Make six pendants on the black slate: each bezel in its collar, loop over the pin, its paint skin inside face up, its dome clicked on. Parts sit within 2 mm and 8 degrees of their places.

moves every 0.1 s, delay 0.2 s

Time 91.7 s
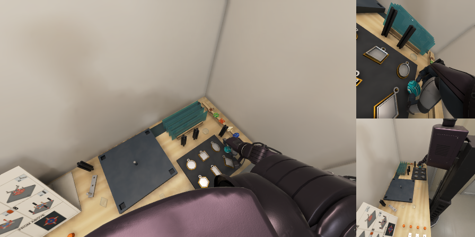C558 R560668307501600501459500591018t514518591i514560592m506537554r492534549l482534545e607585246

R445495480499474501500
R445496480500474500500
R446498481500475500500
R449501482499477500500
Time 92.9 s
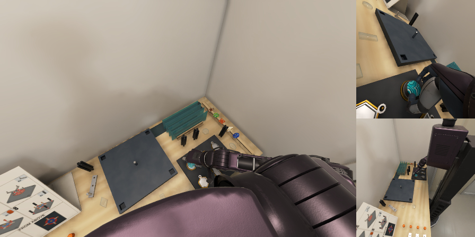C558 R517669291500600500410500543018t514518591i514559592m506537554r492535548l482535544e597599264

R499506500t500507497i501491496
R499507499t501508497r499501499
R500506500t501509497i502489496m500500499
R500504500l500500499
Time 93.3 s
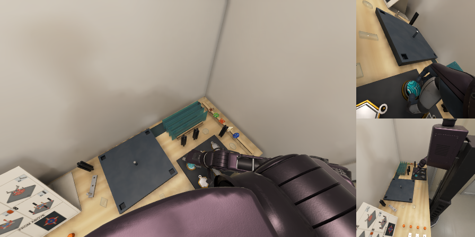C558 R517671291500600500410500543018t514518591i514559592m506537554r492535548l482535544e596600263

R499502500t500507498i501492497
Rt500502499i500497499l501500500
Rt500499500i500501500m500500501l500500501
Rt499497500i499504500
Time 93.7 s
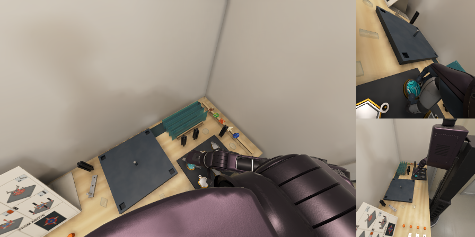C558 R517672291500600500410500543018t514517591i514559592m506537553r491536547l482535543e596600263

Rt499496500
hold
Rt500497500i500503501
Rt501500500
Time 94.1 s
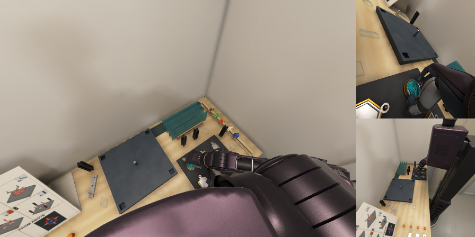C558 R517672291500600500410500543022t514515591i514561591m506537554r491536547l481535544e596600263

R499499501t500501500i499503501
R499492501m500500502r500500501l501500501
R500484502i500501499m500499505r501497503l500500502
R501483504i500500499m500500505r500499503l501499504
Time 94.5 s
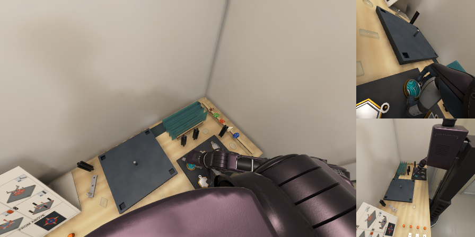C558 R517672291500600500410500543024t514514591i513564592m506537554r491536547l481535544e596600263

R502485505m500500505r501497504l500499503
R501491504t500500499m500500504r500500505l500500502
Rl500500501
Rl501499503
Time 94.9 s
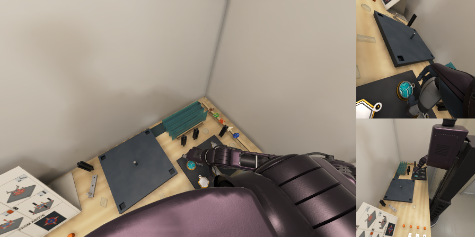C558 R518666292500600500410500543024t514514591i513564591m506537560r492534552l482534547e598597265

hold
Rm500500501r500500501
hold
hold
R499501500
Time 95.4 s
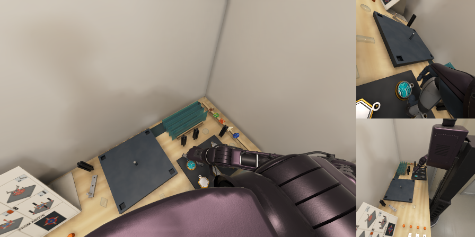C558 R518665292500600500410500543024t514514590i513564591m506537562r492534555l482533550e598597266

hold
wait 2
R508495508500505500500i500499500
R519490517500511500500t500504500i501496499m500500499r500500499l500500499
R531485526500518500500t499501500i500499500m499500500r500499500l500500499
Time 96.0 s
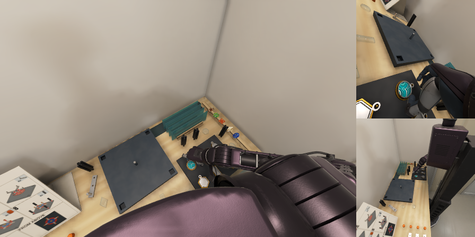C558 R518665292500600500410500543024t514514590i513564591m506537563r492534556l482533550e598597266

R537482531500521500500t500504500i501496499m500500499r500500499
R540480535500523500500t500499500i500499500m500500501r500500501l500500501
R540480535500523500500t500503499i500496499m500500499r500500499l500500499
R541479536500524499500t500499500i500499500m500500501r500500501l500500501
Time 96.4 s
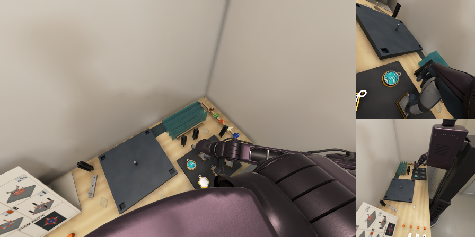C558 R529660302500600500421500561020t513516590i514562591m505537562r492534555l482533549e604588265

R541480535500524499500t500504499i500496499m500500499r500500499l500500499
R541479536501524499500t501500501i500501501m500500501r500500501l500500501
R541481535501524500500
R542489535500524500500t500499501
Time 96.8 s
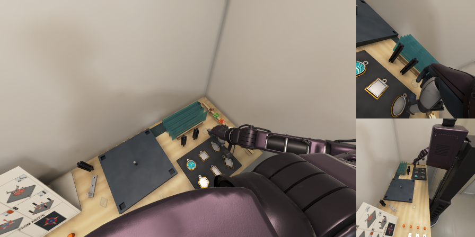C558 R545652316500600499445501583017t513518590i514559590m505537562r492534555l482533550e609575266

R541501535500524499500
R538518532500521499500i500501500
R531534526501518499500
R523543519501513499500
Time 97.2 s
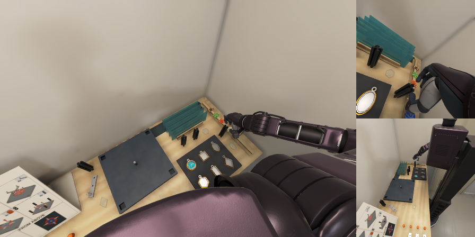C558 R562647330499600499475500597018t514518591i514560591m505537563r492534556l482533550e611569268

R515544514500510499500
R509537510500507500500
R505527507500505500500
R503514503
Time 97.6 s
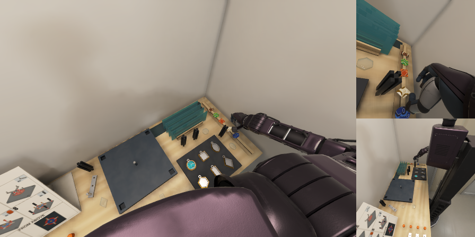C558 R573662339500600500495500600018t514518591i514561591m505537563r492534556l482533550e605584266

hold
hold
hold
hold
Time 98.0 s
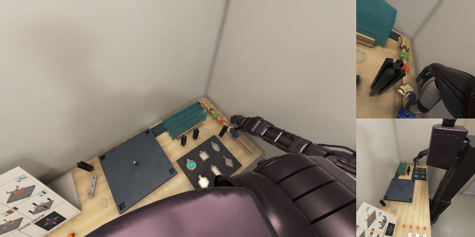C558 R575670341500600500500500600018t514518591i514561591m505537563r492534556l482533550e602591266

hold
R497507500
R495514499
R494515499
R494512499
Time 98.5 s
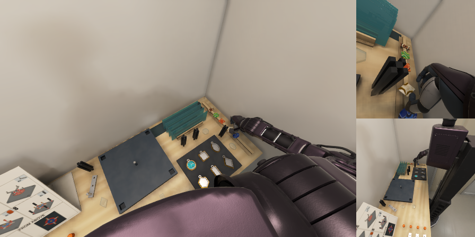C558 R575672341500600499500501600018t514518591i514561591m505537563r492534556l482533550e601592266

R496507499
hold
hold
Rt501505500i500495500
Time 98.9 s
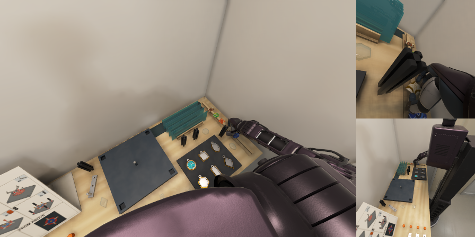C558 R573676340500600500500500600018t513518590i514561591m505537563r492534556l482533550e598596266

hold
hold
R499500500t500501500i500501500
Rt500500499i501497499m500500499r500500499l500500499
Rm500500497r500500497l500500498
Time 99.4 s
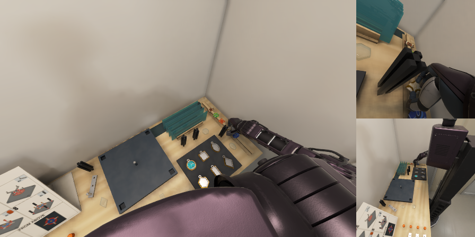C558 R573676340500600500500500600013t514522591i514558592m505537563r492534556l482533550e598596266

hold
Rt500501500i500497499m500500497l501500498
Rt500502500i500497499m500500497r500500498l501501498
hold
Rr500501498
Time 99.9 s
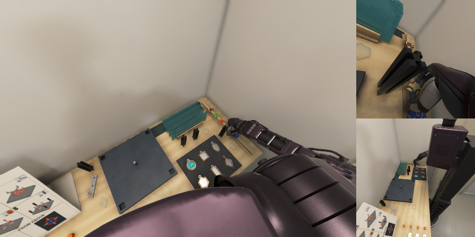C558 R573676340500600500500500600013t514521590i515557591m505537560r492534553l482533548e598596266

R499498500l500500499
R500489500
R500476500
R500462500
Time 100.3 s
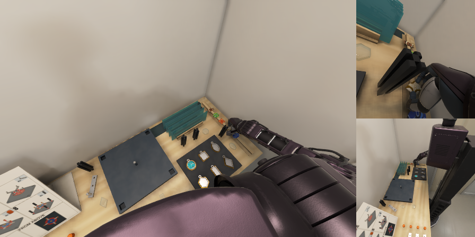C558 R573675340500600500500500600013t514521590i514557591m505537558r492534551l482534546e599596266

R499452499e522459505
R499446499500499500500e522450510
R499448497500497500500e519445510
R496457491500491500500t500503499i500496499e515451503
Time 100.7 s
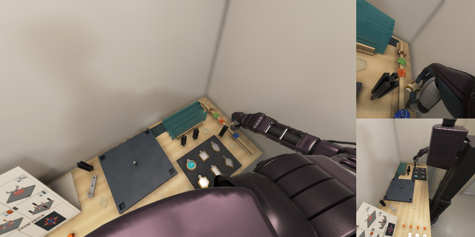C558 R573659340500600500500500600013t514521591i514557591m505537558r492534551l482534546e605586266

R493469483499483500500m500500499e511466491
R492485476499477500500t501504499m500500498r500501499l500501499e508485480
R492500471500472500500i501495498r500501498e506493478
R492513468501469500500t501505498m500500498l500501498e504494485
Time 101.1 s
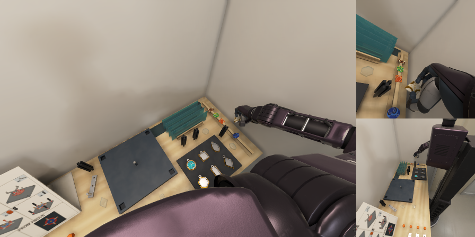C558 R572645337500600500488500599013t514521591i514557592m505537557r492534551l482534546e611568267

R491519467500468500500t500503499i501496499l500500499e502494494
R492521468500469500500t500504498e501495499
R492519470500470500500e500498502
R492518472500471499500t500503499i500497499e500500502
